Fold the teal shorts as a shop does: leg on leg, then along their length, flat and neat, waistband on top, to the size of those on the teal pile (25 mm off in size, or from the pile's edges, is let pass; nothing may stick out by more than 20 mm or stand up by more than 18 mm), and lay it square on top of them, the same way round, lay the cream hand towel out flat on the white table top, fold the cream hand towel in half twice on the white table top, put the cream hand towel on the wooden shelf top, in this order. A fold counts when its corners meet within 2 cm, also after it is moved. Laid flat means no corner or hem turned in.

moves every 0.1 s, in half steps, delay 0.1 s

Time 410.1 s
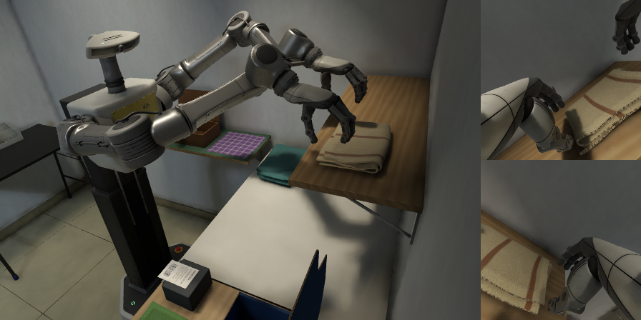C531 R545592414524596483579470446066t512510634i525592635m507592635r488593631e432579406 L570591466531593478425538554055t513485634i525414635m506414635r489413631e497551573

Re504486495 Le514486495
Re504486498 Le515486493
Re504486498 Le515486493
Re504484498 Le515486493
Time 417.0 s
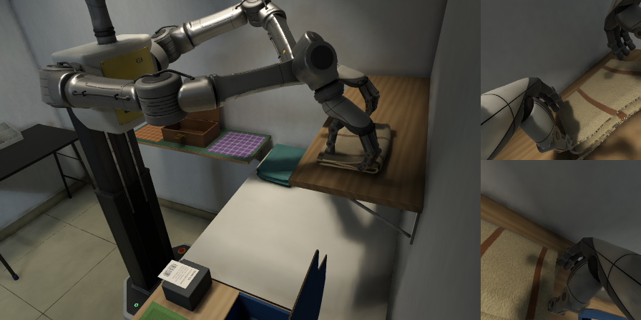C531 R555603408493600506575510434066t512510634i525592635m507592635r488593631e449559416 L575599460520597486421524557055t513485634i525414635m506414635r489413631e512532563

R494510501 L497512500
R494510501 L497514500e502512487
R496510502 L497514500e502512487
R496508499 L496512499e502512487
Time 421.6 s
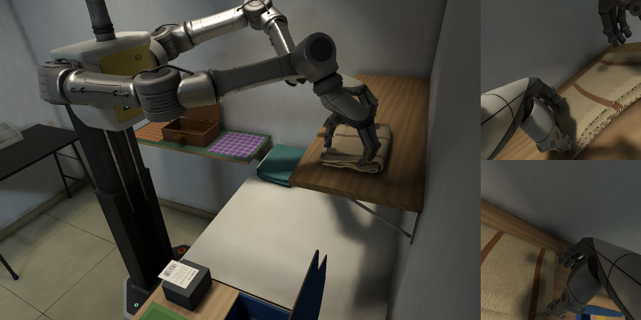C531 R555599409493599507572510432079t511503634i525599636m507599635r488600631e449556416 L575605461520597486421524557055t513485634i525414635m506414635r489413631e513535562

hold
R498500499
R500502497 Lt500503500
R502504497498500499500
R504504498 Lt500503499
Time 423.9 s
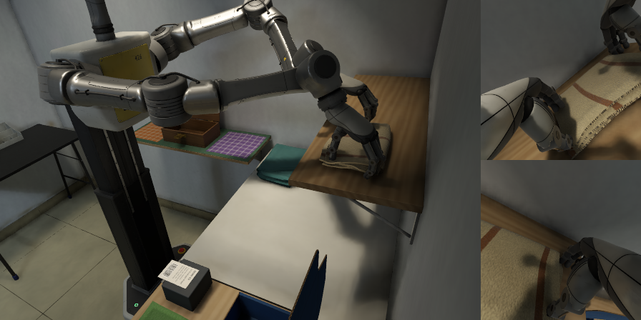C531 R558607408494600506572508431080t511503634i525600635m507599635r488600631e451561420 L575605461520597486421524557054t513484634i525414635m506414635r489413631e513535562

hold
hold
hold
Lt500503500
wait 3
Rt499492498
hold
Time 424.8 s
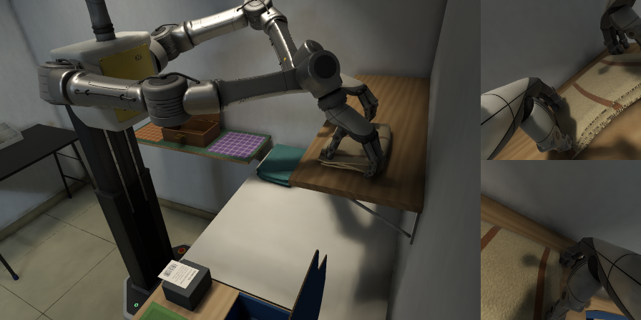C531 R558607408494600506572508431087t510496634i525599635m507599635r488600631e451561420 L575605461520597486421524557055t513485634i525414635m506414635r489413631e513535562

Lt500502499
hold
hold
hold
hold
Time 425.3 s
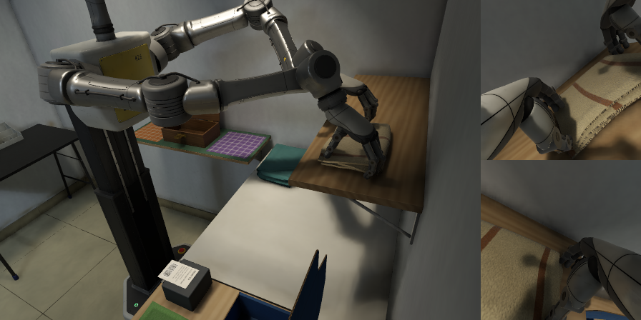C531 R558607408494600506572508431095t509488632i525599635m507599635r488600631e451561420 L575605461520597486421524557055t513485634i525414635m506414635r489413631e513535562

Lt500502501
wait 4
R492500501
hold
hold
hold
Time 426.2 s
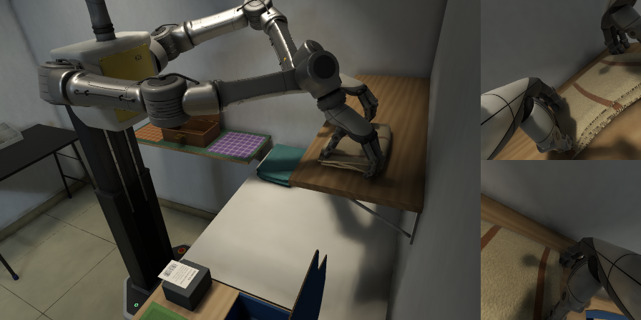C531 R557607408494600506572508431095t509488632i525600635m507599635r488600631e451561419 L575605461520597486421524557054t513485634i525414635m506414635r489413631e513535562

R496500502502500501500
R496498502502500504500
R494496501504500505500
R496496499505500504500
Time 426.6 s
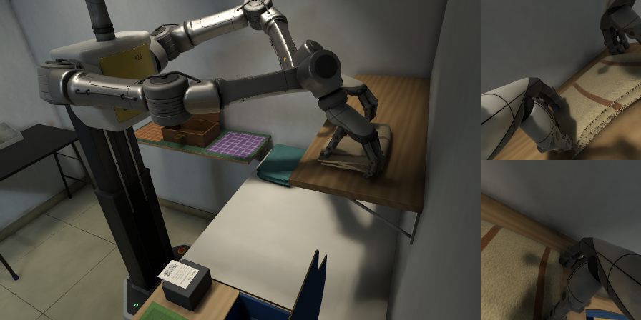C531 R558607408493600507572510431095t509488632i525600635m507599635r488600631e452561421 L575605461520597486421524557054t513485634i525414635m506414635r489413631e513535562

R496498499505500504500
R494498501502500504500 Lt500502501
hold
R492500501502500501500
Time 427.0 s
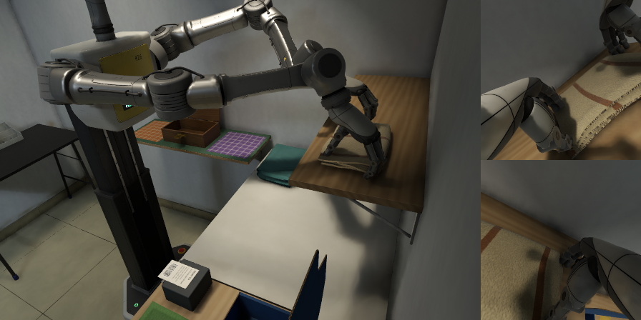C531 R558607408490599509572514432095t508488632i525599635m507599635r488600631e454559425 L575605461520597486421524557054t513484634i525414635m506414635r489413631e513535562

hold
hold
Rt501510502 Lt500503500
Rt502515502
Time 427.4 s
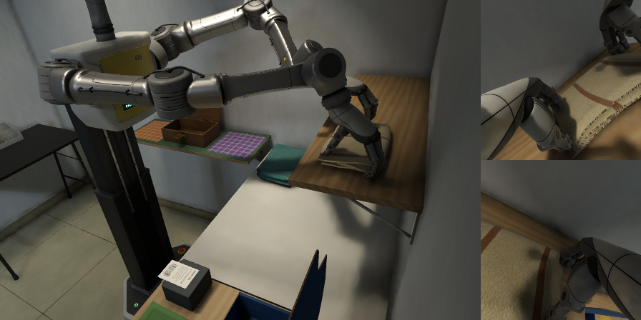C531 R558607408490599510572514432095t509488632i525599635m507599635r488600631e454559425 L575605461520597486421524557054t513484635i525414635m506414635r489413631e513535562

Rt502515501
Rt502510500
hold
Lt500503499
hold
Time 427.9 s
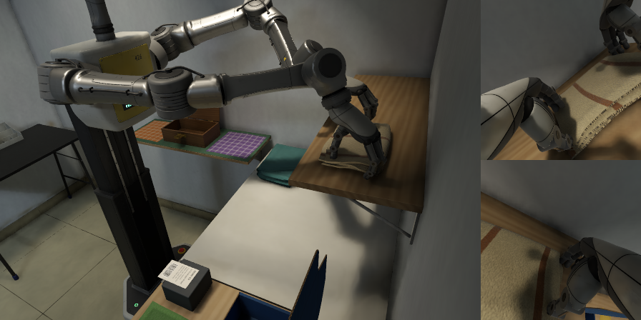C531 R558607408490599510572514432077t511506634i525599635m507599635r488600631e454559425 L575605461520597486421524557054t513484634i525414635m506414635r489413631e513535562

hold
hold
R492500501498500499500
R492502501495500496500
R492502501496500495500 Lt500502501
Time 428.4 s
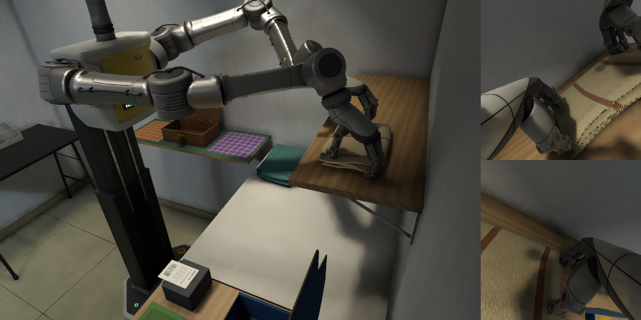C531 R558607408490599509572514432077t511506634i525599635m507599635r488600631e454559425 L575605461520597486421524557055t513485633i525414635m506414635r489413631e513535562

R492502501498502496500
R492502501498502496500
R493502503495500496500
hold
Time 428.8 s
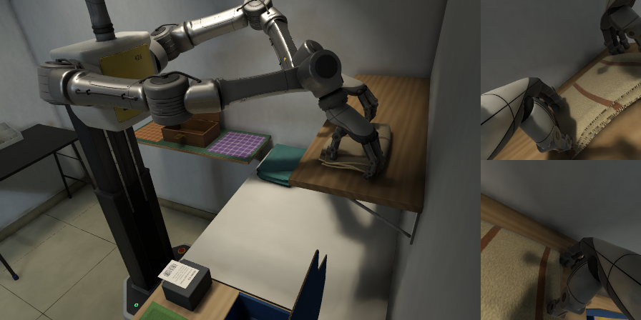C531 R558607408494600506572509431077t511506634i525600635m507599635r488600631e452561421 L575605461520597486421524557054t513484634i525414635m506414635r489413631e513535562

hold
hold
Rt498488500
hold
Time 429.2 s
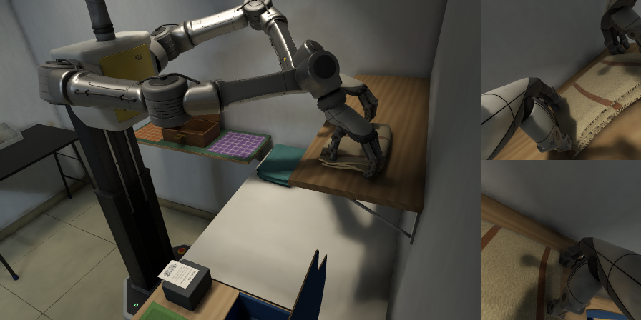C531 R558607408494600505572508431077t511506634i525600635m507599635r488600631e451561420 L575605461520597486421524557054t513484634i525414635m506414635r489413631e513535562

hold
hold
hold
Lt500503500
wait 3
R494502501501502498500
R494502501500502497500
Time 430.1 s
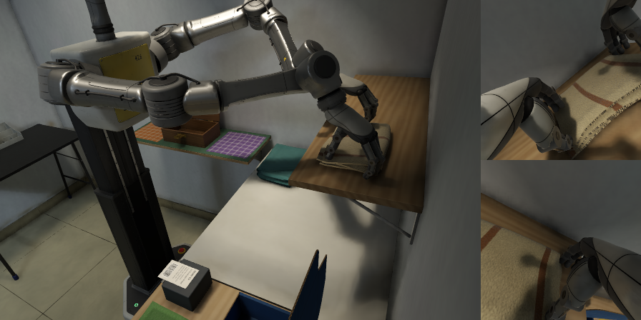C531 R558607408494600505572508431088t509495634i525599635m507599635r488600631e451561420 L575605461520597486421524557055t513485634i525414635m506414635r489413631e513535562

R494502501498502499500
R496502502498502499500
R496502502
hold
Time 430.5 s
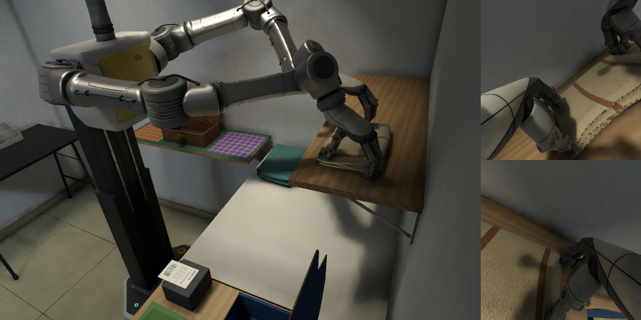C531 R558608408496600504571506430088t509495634i525599636m507599635r488600631e451562419 L575605461520597486421524557055t513485634i525414635m506414635r489413631e513535562

hold
Rt499492498
hold
hold
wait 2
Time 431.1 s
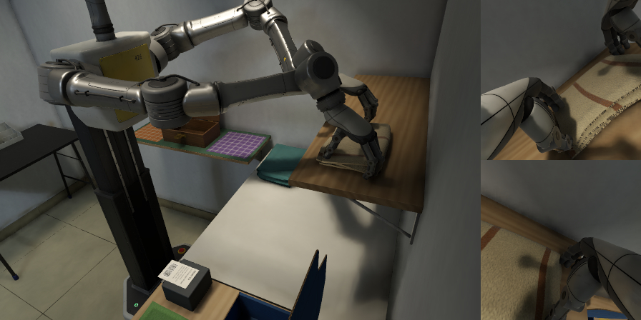C531 R558608408496600504571506430095t509488632i525599636m507599635r488600631e451562419 L575605461520597486421524557055t513485634i525414635m506414635r489413631e513535562

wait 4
R494498501 L497500500
R494496501 L497496500
R494492501 L497492500
R494488501 L497488500
R493484503 L496486499
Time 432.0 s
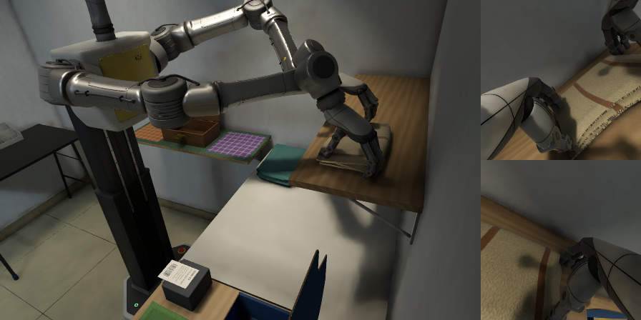C531 R558607408496600504571506430095t508488632i525599636m507599635r488600631e451562419 L575604461520597486421524557055t513485634i525414635m506414635r489413631e513534562

R493482503 L496482499t500501500
R494482501t500499500 L496482499
R494484501 L496482499t500499500
R494486501 L496484502t500498500
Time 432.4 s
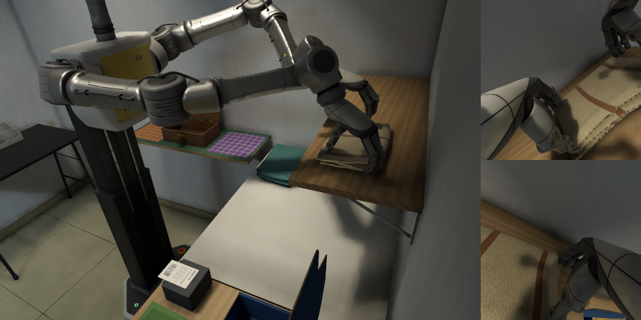C531 R558604408496600504571506429096t508487632i525599636m507599635r488600631e451560419 L576601460520597486421525557057t512487634i525414635m506414635r489413631e513533563

R494486501 L497486500
R494488501 L497488500
R494492501
L496494499
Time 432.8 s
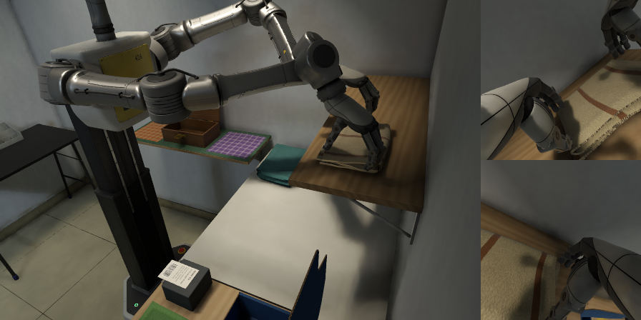C531 R558602408496600504571506430096t508487632i525599636m507599635r488600631e451559419 L576599461520597486421525557055t513485634i525414635m506414635r489413631e512531563

R493496500
hold
hold
R492498504t501507502i500499500m500498500r500498500
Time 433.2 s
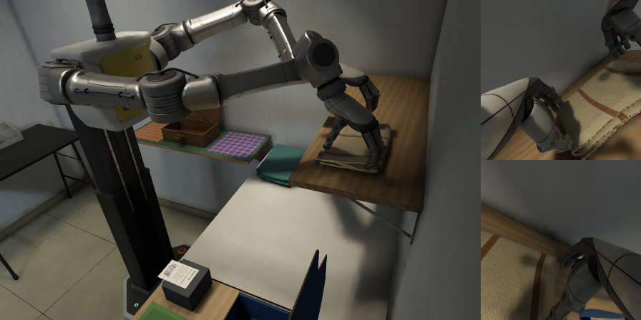C531 R558601408496600504571506429096t508487632i525599636m507599635r488600631e451559419 L576598460520597486421525557055t513485634i525414635m506414635r489413631e512531563

R491494506498498496500t502511502i500495500m500495500r500495500 L497498500499500502500
R489492509497494493500t502513502i500492500m500491500r500491500 L496498499
R486492512499492492500t502512500i500490500m500490500r500490500e488500476 L494496498497502500500
R487492515499492492500t502511500i500496500m500495500r500495500 L494496495496504502500
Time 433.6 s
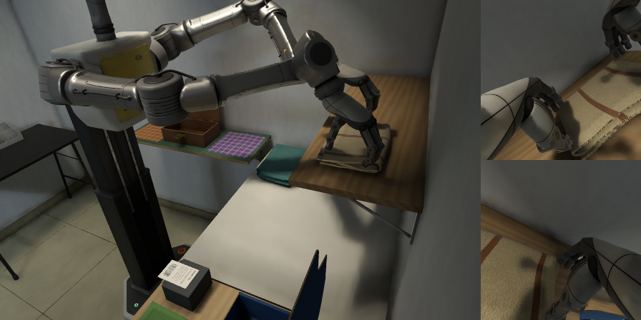C531 R557600409498600503572503431081t510497634i525595636m507594635r489595631e449559416 L576598460519597485421524556055t513485634i525414635m506414635r489413631e512531563

R486490517500490490500t502510500i500495500m500496500r500495500 L495498496496504502500
R488492521500490490500t502510500 L495498496496504502500
R488492521498490489500t500503500i500498500r500498500 L494498495496504502500
R489494519500490490500t501515499i500490499m500494499 L495498494498502503500
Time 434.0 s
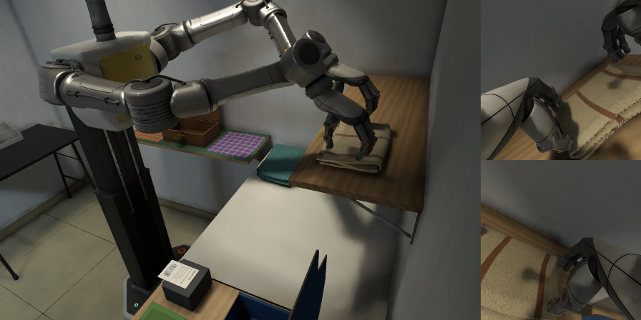C531 R555599413505600502577497436061t512510634i525587636m507587635r489587631e445560409 L575598459517597482422525558055t513485634i525414635m506414635r489413631e513531564

R489496519500488490500t500501500i500499500m500499500 L495498494498502503500
R490496520500488490500t500502500i500499500 L495496494496504502500
R489498522500490490500i500505500 L495498494496504502500
R489498522500490490500i500502500 L495498494496504502500
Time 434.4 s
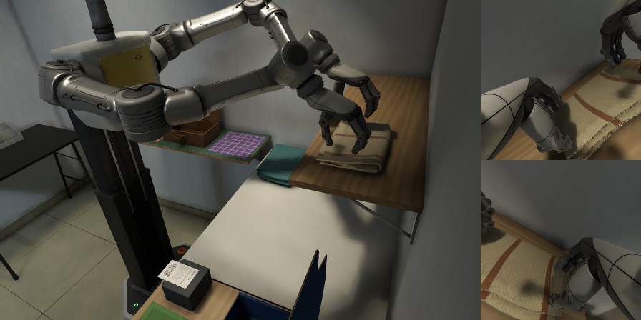C531 R554598417513599501581490443052t513516634i525584635m507585635r489587631e441562404 L574598458515597479423524559055t513485634i525414635m506414635r489413631e513532564

R492500521500490490500 L493500493496504502500
R492502521501490491500 L493502493
R492504521501488491500 L491502491498502503500
R494504523500488490500 L493504490498504503500
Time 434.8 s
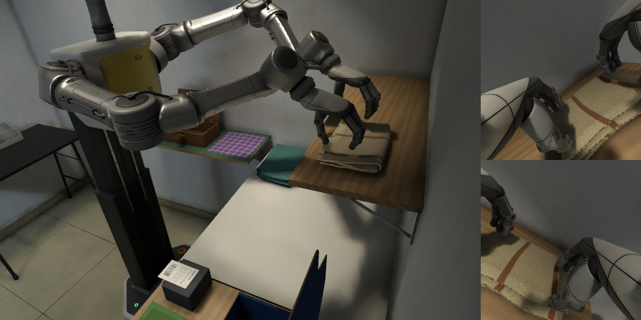C531 R553598421520598503584485449054t513515634i525586635m507586635r489587631e438565401 L574598456513596477424525561055t513485634i525414635m506414635r489413631e513533563

R494508523500490490500 L493504490496504502500
R495508521501490491500 L494506491497504500500
R496506519501490491500 L493504493499504502500
R497506515502492494500 L495502494499502502500
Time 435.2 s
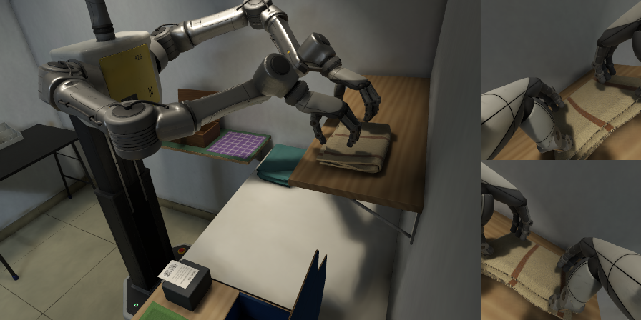C531 R553600426526596504587478456054t513515634i525586635m507586635r489587631e435569399 L573599453510596474426524562055t513485634i525414635m506414635r489413631e513534562

R496504509 L495500496
R495500506501498498500
L494500501
hold
